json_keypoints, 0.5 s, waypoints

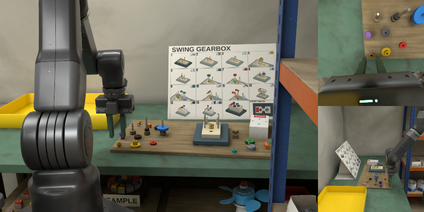R 398 195 58, 0 0 -100, 53 -85 0, 26. Base. Camera -322 -582 467, 73 61 -30, 63 -77 -4
{"arm": {"points": [398.5, 194.7, 178.2, 386.0, 214.7, 58.3, 410.5, 175.5, 58.1]}, "base": [0.0, 0.0, 0.000]}

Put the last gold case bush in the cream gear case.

{"arm": {"points": [400.7, 194.5, 153.9, 388.3, 213.7, 33.8, 413.1, 174.6, 33.9]}, "base": [-0.1, 0.1, 0.000]}
